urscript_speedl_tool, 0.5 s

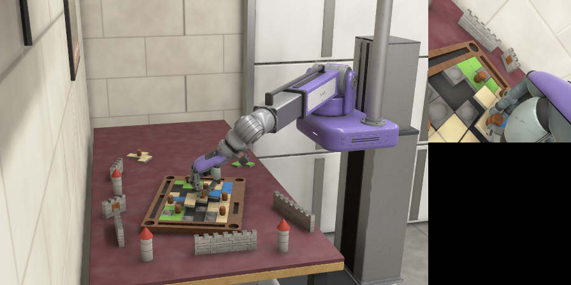R -36 608 1374, -10 99 12, -99 -9 -8, 9, tips 15 35 122, 24 59 122, 7 58 122, -8 29 65, -17 31 57. Base. Camera 672, 0 32 95, 100 1 0

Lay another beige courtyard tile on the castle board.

speedl(in_tool([0.000, -0.001, 0.002, 0.00, 0.00, 0.00]), a=5)
rq_move(255)
set_thumb([-0.003, -0.012, 0.006])
set_index([0.002, 0.006, 0.002])
set_middle([0.000, 0.007, 0.004])
set_ring([0.000, 0.000, 0.000])
set_little([0.000, 0.000, 0.000])
set_base([0.000, 0.000, 0.000])
